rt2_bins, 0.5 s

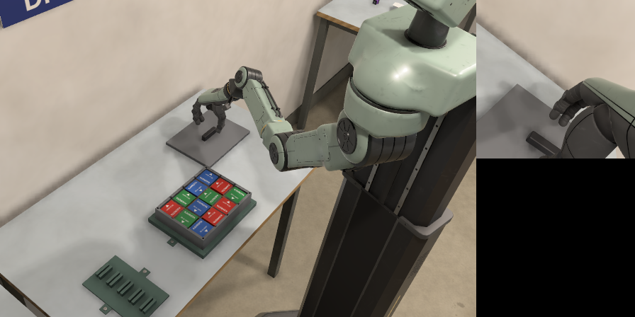R -77 -692 76, 1 1 -100, 30 -95 -1, 60, tips 19 16 149, 31 96 150, 8 96 150, -13 49 80. Base. Camera 755 363 1189, -50 -53 -69, -78 62 9

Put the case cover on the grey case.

0 124 123 117 128 128 128 121 128 128 128 128 128 128 128 128 128 128 128 128 128 128 128
